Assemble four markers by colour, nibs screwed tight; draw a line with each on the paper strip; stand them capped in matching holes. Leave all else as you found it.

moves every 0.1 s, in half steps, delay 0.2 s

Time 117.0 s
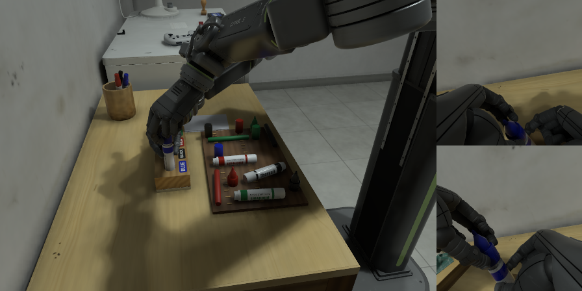C532 R473594390532534411406498466007t512526604i513553605m506538553r491536547l482535543e534560485 L473582389484598515571500570020t513477605i520444605m506444605r492466555l482468550e541513342

L499500502492568494500t500495498i500502499m500501499e518480473
L499500502486602493500t501488497i499502499m500502499r500500498l501499498
L499498502482624495500t501483495i499504498m499504498e519460472
L499498502481628497500t500486496i499506498m499505498r500500497l501500498
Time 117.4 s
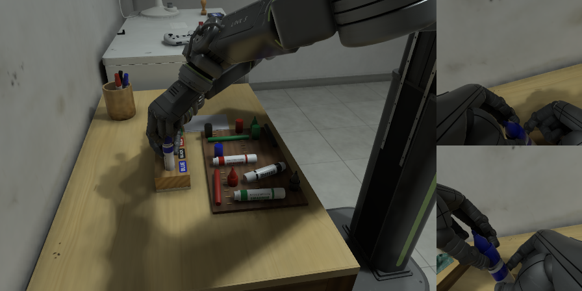C532 R473594391532534411406498466007t512526604i513553605m506538553r491536547l482535543e534560485 L473582389489598516583500556017t513477605i520448606m506448605r492466555l482468550e542512340

L501498503484622501500i499507498m500506497l500500498e497444496
L502498505485612503500r500500498
L500498504488600505500r500500498l500500498
L499498502489590508500
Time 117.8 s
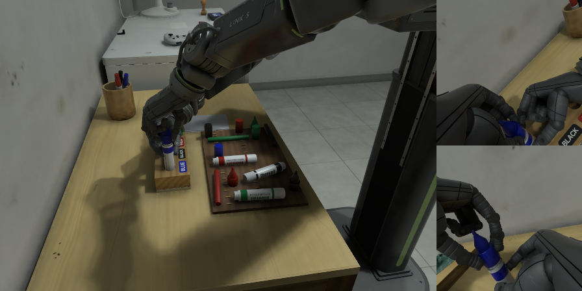C532 R473594390532534411406498466007t512526604i513553605m506538553r491536547l482535543e534560485 L473583389502600508599499488015t513474604i520447605m505447605r492466553l482467547e545504336

L499496502490584511500r500500498l501499498
L501498503492588512500
L505498503491604513500r500500498l500499498
L506498501492622516500
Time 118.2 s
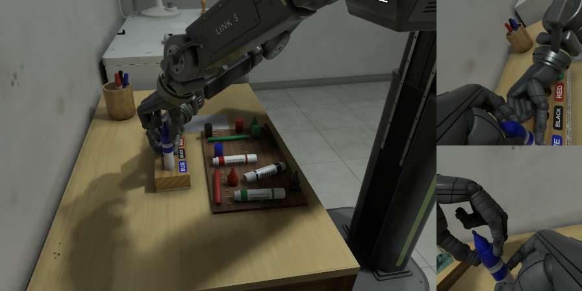C532 R473594391532534411406498466007t512526604i513553605m506538553r491536547l482535543e534560485 L473582389501600500578499437015t513474604i520447605m506447605r492466550l482467545e543500338

L506498501495632518500
L506500501501636521500r500499499l500499499e468552553
L506500501505636521500
L504498500506624519500
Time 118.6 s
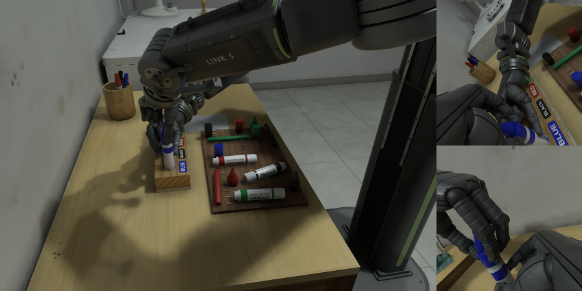C532 R473594390532534411406498466007t512526604i513553605m506538553r491536547l482535543e534560485 L473583389491600497524499403015t513474604i520447605m506447605r492466549l482466544e544514339

L504498502505584512500
L503498504502544505500r499499499
hold
hold
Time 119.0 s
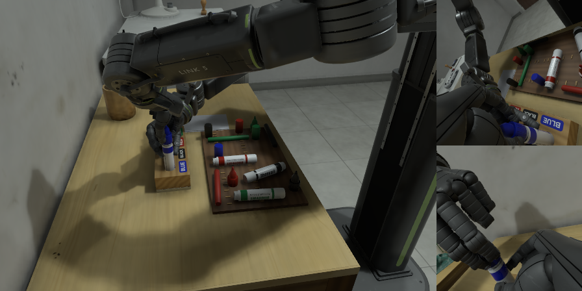C532 R473594390532534411406499466007t512526604i513553605m506538553r491536547l482535543e534561485 L473583389482598510456501410015t513474604i520447605m506446605r492465548l482465543e537519349

L504498502
Lt501489497i499506498m499506498r500499500
L504498502498492499500t500495499i500503499m500503499
L504498502498478499500t500501500i500499500m500499500r500501500
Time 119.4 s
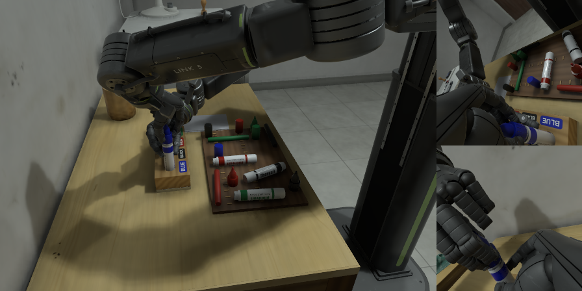C532 R473594391532534411406498466007t512526604i513553605m506538553r491536547l482535543e534561485 L473583389482598511450501414015t513474604i520447605m506446605r491464547l482465543e536519351

L501498503496446494500r500501500e521492464
L501500503495412488500t500501500i500498500m500498500
L500498504497384483500t500501500i500497500m500497500e535474440
L500498504500370482500t500503500i500497500m500497500
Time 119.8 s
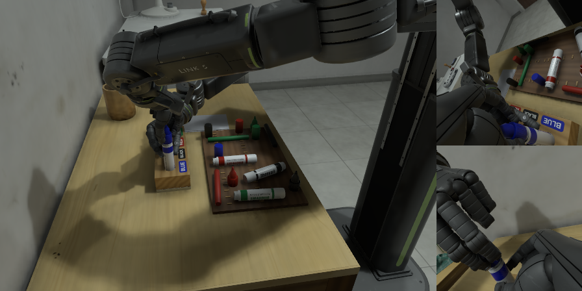C532 R473594391532534411406498466007t512526604i513553605m506538553r491536547l482535543e534561485 L473583389483598506467500406018t512477604i520446605m505445605r491465547l482465543e538519348

L500496504506368483500
L501496503510372485500i500498500r500500501l500501501e512430472
L501496503511382488500m500499500r500502502
L502496501512396490500r500501505l500502504e485410512
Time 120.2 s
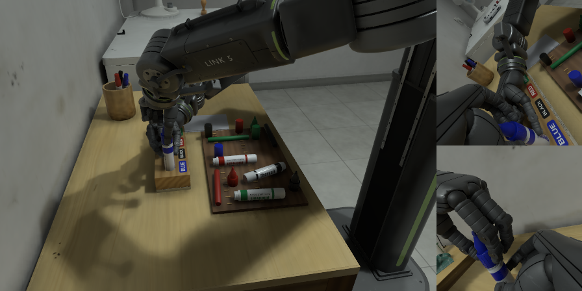C532 R473594390532534411406498466007t512526604i513553605m506538553r491536547l482535543e534560485 L473583389494600496539499408024t512479604i520443605m505442605r491465547l482465543e544513338

L502496501514408491500l500501503
L504498502515412492500r500500503l501501505
L504498502516400495500r500500502
L500498500517384497500r500500502
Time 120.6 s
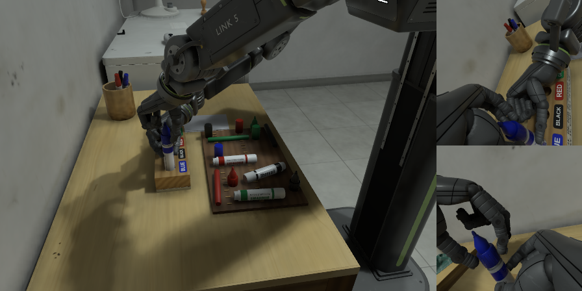C532 R473594390532534411406498466007t512526604i513553605m506538553r491536547l482535543e534560485 L473583389501600501584499446025t512479604i520442605m505441605r491466552l481467546e543499339

L497494496519372503500r500500502l500500501e504560497
L497494496520366506500r500500502l500500501
L501496498518364509500
L504498500517372511500e472546542
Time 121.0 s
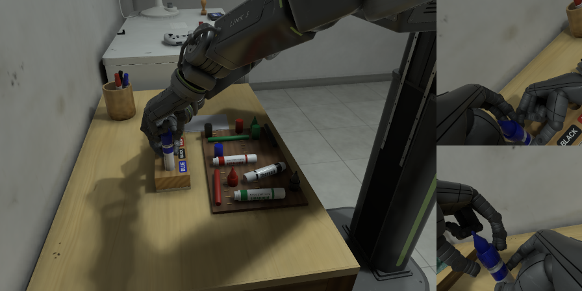C532 R473594390532534411406498466007t512526604i513553605m506538553r491536547l482535543e534561485 L474583389501599510600499500025t512480604i520442605m505441605r491466554l482467549e544505337

L505498503509412509500
L504498502504454505500
hold
hold
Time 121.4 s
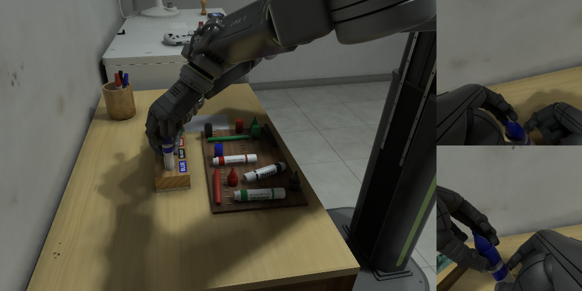C532 R473594390532534411406498466007t512526604i513553605m506538553r491536547l482535543e534560485 L473582389485598516574500568025t512480604i520442605m505441605r491466555l482467550e541512342

hold
L502500501500502500500t500497500i500503500m500503500
L502498501498506499500t500495500i500504500m500505500
L502498501498514499500i500504500m500505500
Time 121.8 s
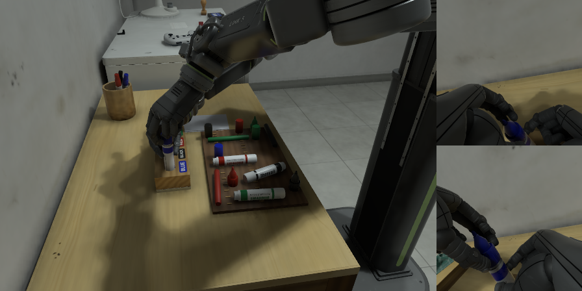C532 R473594390532534411406498466007t512526604i513553605m506538553r491536547l482535543e534560485 L473583389485598516571500570025t512479604i520442605m505441605r491466555l482467550e540513343

L502498501496526498500t500496500i500505500m500505500
L499498502493560496500t500501500i500505500m500501500e513478480
L499500502488596494500t500498500i499500500m500501500
L499500502483620494500t501492498i499501499m500503498r500500499l500500499
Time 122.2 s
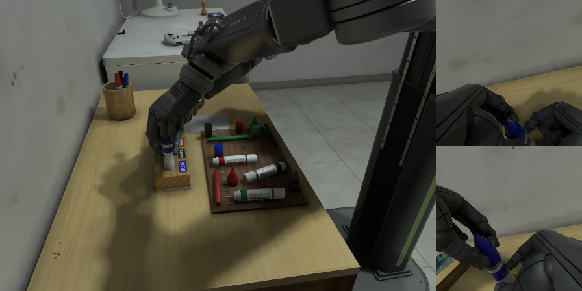C532 R473594390532534411406498466007t512526604i513553605m506538553r491536547l482535543e534560485 L473583389487598516578500563017t512476605i520447605m505446606r491466555l482467550e541512342

L499498502482630495500t501487497i499503499m500505498r500500497l501500498e513452480
L501498503482622500500t501485495i499506498m499507497
L501498503485610503500t500487496r500500498l501500498
L501496503487600504500i499507498r500500498l501500498
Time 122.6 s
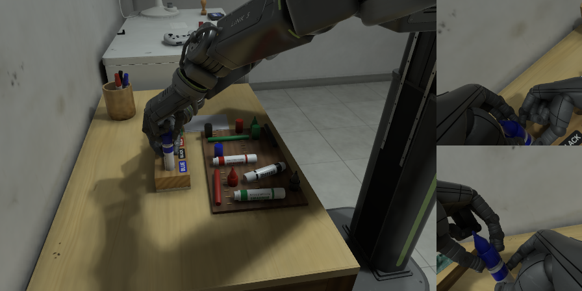C532 R473594390532534411406498466007t512526604i513553605m506538553r491536547l482535543e534561485 L473583389501599510600499500015t513474605i520447605m505447605r492466554l482467549e544506337

L499496502489590508500m500508497r500500498
L497496501490582511500r500500498l500500498
L501496503493578510500
L505496503492592512500r500500498l500500498
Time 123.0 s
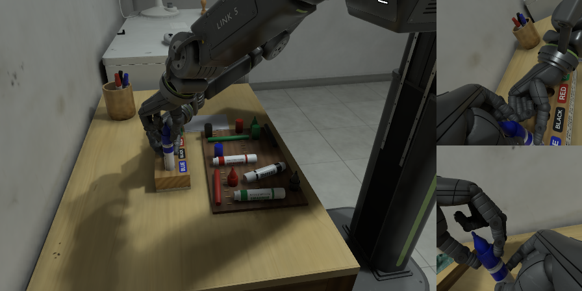C532 R473594391532534411406498466007t512526604i513553605m506538553r491536547l482535543e534561485 L473583389502600501583499445014t513474604i520447605m505447605r492466551l483467547e542497339

L507496504493610514500
L506498501494626517500e493578523
L505498503496634521500t499487496r500499498l500499499
L506498501501636521500
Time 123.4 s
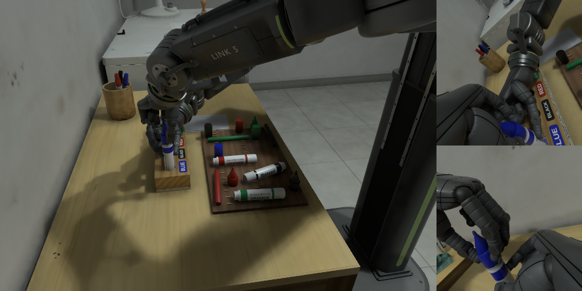C532 R473594390532534411406498466007t512526604i513553605m506538553r491536547l482535543e534561485 L473583389494600497542499409015t513474604i520447605m505447605r492467549l482467545e544509337

L504498500505636521500e448532584
L504498500505606516500
L504496502504562509500
hold
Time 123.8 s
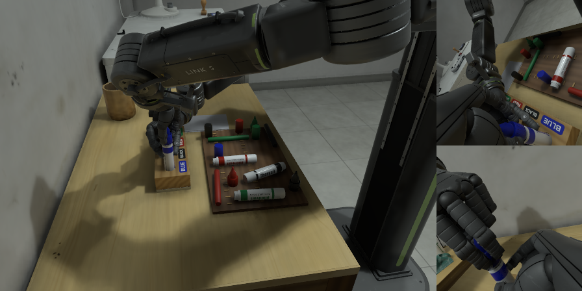C532 R473594390532534411406498466007t512526604i513553605m506538553r491536547l482535543e534560485 L473583389483598506466500406015t512474604i520447605m505447605r492466548l482466544e540518345

Rt502519493 L504496502499508502500
hold
hold
L501498503498488499500t500492498i500504499m500505498r500499500
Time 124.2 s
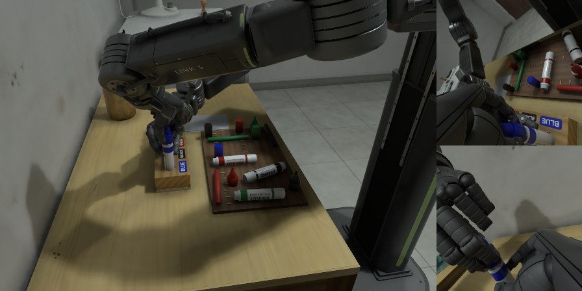C532 R473594390532534411406498466007t512526604i513553605m506538553r491536547l482535543e534561485 L473583389482598511450501413015t512474604i520447605m505447605r492466548l482466544e536519351

L501498503497472496500t500498500i500501500m500501500r500499500
L501498503496436491500t500501500i500499500m500499500r500501500
L501496503496402487500t500501500i500498500m500498500r500501500e532480442
L500496504497378483500t500501500i500498500m500498500
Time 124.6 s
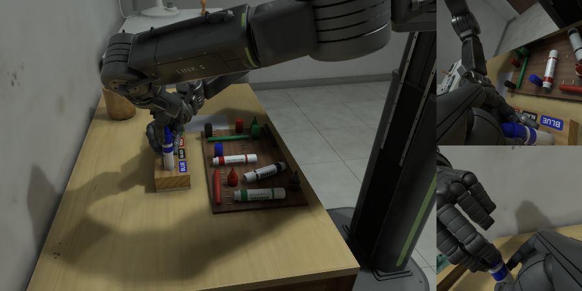C532 R473594391532534411406498466007t512526604i513553605m506538553r491536547l482535543e534561485 L473583389483598508458500409016t512476605i520447605m505446606r492465548l482466544e537519350

L501496503503368481500t500502500i500497500m500497500
L501498503507368481500t501504500i499496500m500497500e523444460
L501498503510374485500i500497500m500497500r500500501l500500501
Re497498496 L500498504511390488500t501502500i500499500r500500503l500501502e486404509
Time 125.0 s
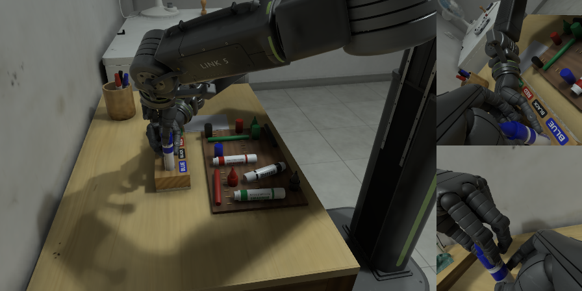C532 R473594390532534411406498466007t512526604i513553605m506538553r491536547l482535543e534560485 L473583389492600497526499404021t512478605i520444605m505443606r492466548l482466544e543514340

L501496503511410492500r500501503l500501504
L504496502511424492500r500500505e478426529
L506498501511430492500e497476505
L506500501513414493500l501500501
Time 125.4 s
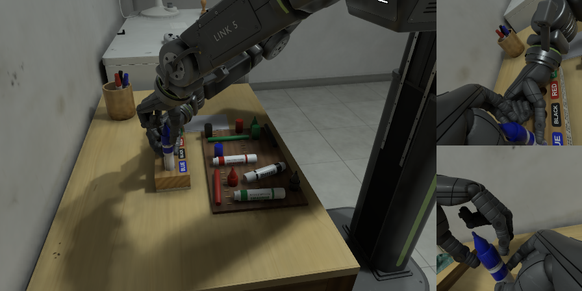C532 R473594390532534411406498466007t513526604i513553605m506538553r491536547l482535543e534560485 L473583389500600499578500437026t513480605i520442605m505441606r492467551l482467547e542499339

L503500499515392497500r500500502l501500501
L498496495517372502500l500500501
L496494494520364506500l500500501
L499494497520362510500l500500501e486556522
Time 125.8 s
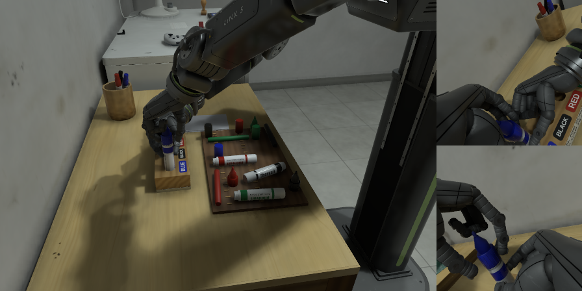C532 R473594390532534411406498466007t513526604i513553605m506538553r491536547l482535543e534560485 L474583390503600508599498484026t513480605i520442605m505441606r492466555l482467548e543500338

L503496499517366511500l500500501e469536543
L504498502511400510500
L505500503506442505500
hold
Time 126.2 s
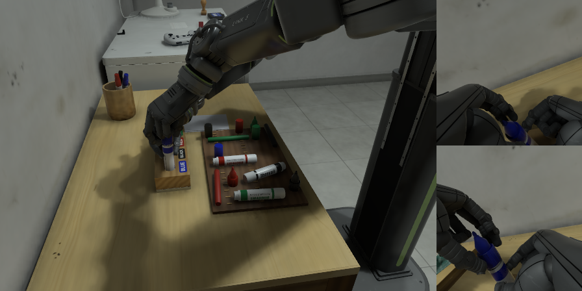C532 R473594390532534411406498466007t513526604i513553605m506538553r491536547l482535543e534560485 L473583389489598516581500558026t513480605i520442605m505441606r492466555l482467550e542510340

hold
hold
L502498501
Lt500494500i500504500m501506499
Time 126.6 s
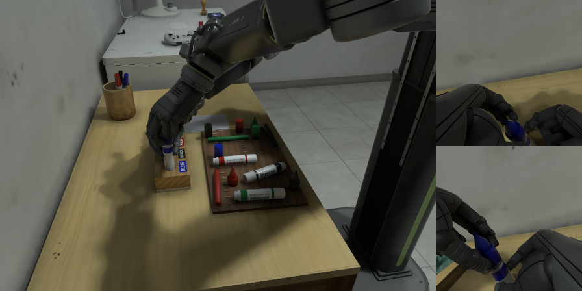C532 R473594390532534411406498466007t512526604i513553605m506538553r491536547l482535543e534560485 L473583389484597516571500571026t513480605i520442605m505441606r492466555l482467550e540512343

L502498501498504499500i500505500
L502498501498508499500t500494500i500505500m500506500
L500498500498516499500i500505500m500505500
L500498500496536498500t500495498i499502499m500501499
L499500502491572495500t501490497i499503499m500503498r500500499l500500499e514474478
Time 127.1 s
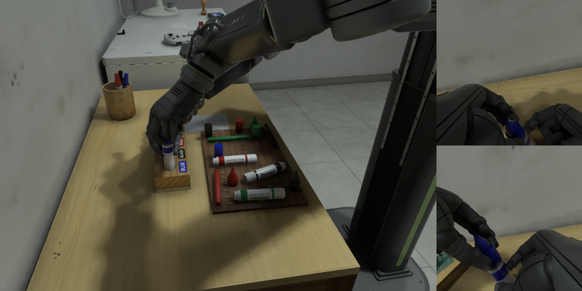C532 R473594390532534411406498466007t513526604i513553605m506538553r491536547l482535543e534560485 L473583389485598516572500569018t513476605i520446605m506446605r492466555l482467550e540511343

L499500502486604493500t501485495i499505498m499505497r500500497l501500498
L499498502483624494500i499506498
L499498502481628497500i499507498m500506498l501500498e508450484
L500498504484618501500r500500498l500500498
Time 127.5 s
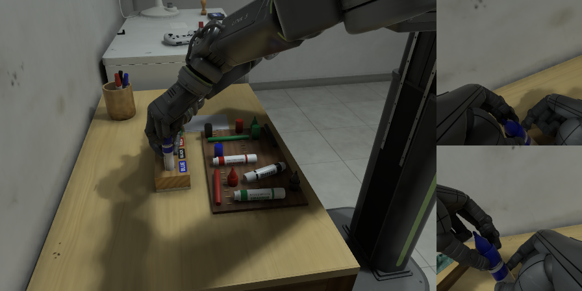C532 R473594390532534411406498466007t513526604i513553605m506538553r491536547l482535543e534560485 L473583389491598516588500548016t513475604i520446605m505447605r492466555l482467549e542508339

L502498505487606504500t500487496r500500498
L501498503488594505500r500500498l500500498
L499496502489582508500e488486514
L497496501490574511500r499500498l500499498
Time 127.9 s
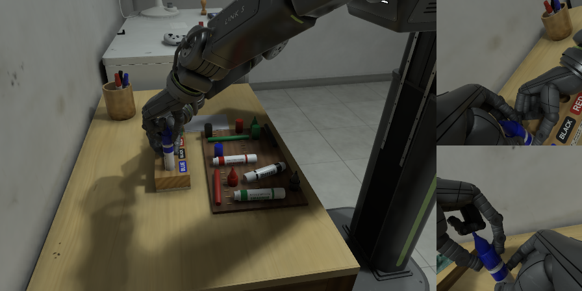C532 R473594390532534411406498466007t512526604i513553605m506538553r491536547l482535543e534560485 L474583389503600506596499472015t513474604i520447605m505446605r492467551l482467546e543499338

Rt503520493i503482493 L501498503493570510500e522588471
L504498500493582510500
L506498501492602512500r500499499l500499499
L506498501494622517500
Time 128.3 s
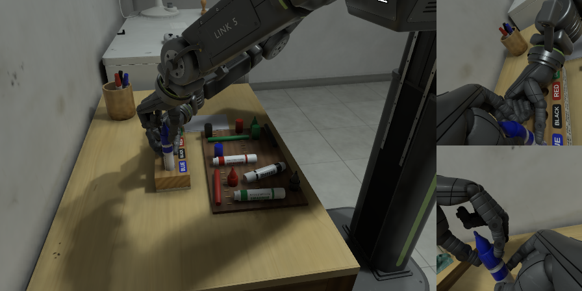C532 R472594391532534411406498466007t513526604i513553605m506538553r491536547l482535543e534560485 L473583390499600499574500432015t513474604i520447605m505447605r492467549l482466544e543501338

L506498501497632519500
L504498500501636521500e464544562
L504498500504636522500r500499499l500499499
L504498502506614519500
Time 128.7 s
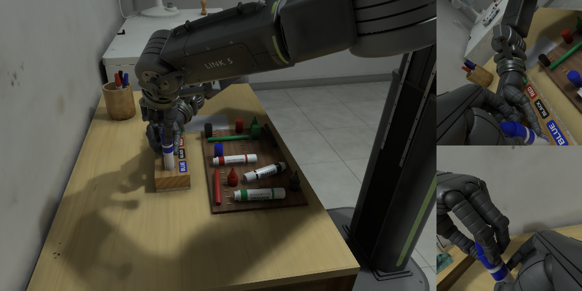C532 R473594390532534411406498466007t513526604i513553605m506538553r491536547l482535543e534561486 L473583389492600497528499404015t513474604i520447605m505447605r492466548l482466543e544516339

L504498502503570511500
L504498502500532504500e479498532
hold
hold
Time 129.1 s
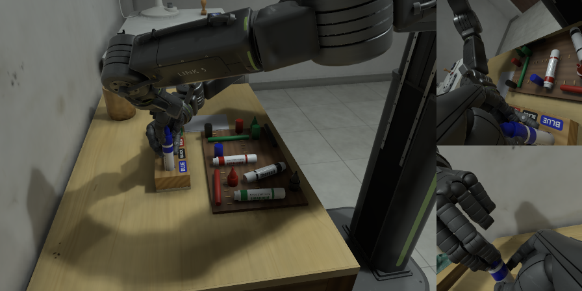C532 R473594390532534411406498466007t513526604i513553605m506538553r491536547l482535543e534560485 L473583389482598511454501411015t513474604i520447605m505446606r492465547l482465543e537520350

hold
L501498503498488499500t500491498i499505499m500505498r500499500
L501498503497472496500t500497499i500502499m500502499
L501498503496436491500t500501500i500499500m500499500r500501500
